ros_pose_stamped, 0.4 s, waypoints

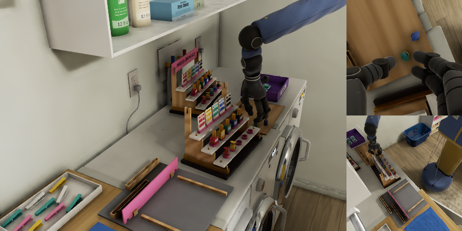R 816 -416 67, -4 -24 -97, -88 47 -8, 27, tips 0 -26 177, 15 24 179, -15 24 178. Camera 431 815 720, 48 -75 -46, -85 -53 -4
pose: {position: {x: 0.8157, y: -0.4159, z: 0.0669}, orientation: {x: 0.509, y: -0.852, z: 0.092, w: 0.078}}
gripper: {position: 0.0271}
thumb: {thumb_x: 0.0000, thumb_y: -0.0257, thumb_z: 0.1770}
index: {index_x: 0.0152, index_y: 0.0238, index_z: 0.1785}
middle: {middle_x: -0.0152, middle_y: 0.0240, middle_z: 0.1782}

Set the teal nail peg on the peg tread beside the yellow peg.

pose: {position: {x: 0.8163, y: -0.4165, z: 0.0468}, orientation: {x: 0.510, y: -0.852, z: 0.092, w: 0.077}}
gripper: {position: 0.0272}
thumb: {thumb_x: 0.0000, thumb_y: -0.0258, thumb_z: 0.1769}
index: {index_x: 0.0152, index_y: 0.0239, index_z: 0.1785}
middle: {middle_x: -0.0152, middle_y: 0.0241, middle_z: 0.1782}
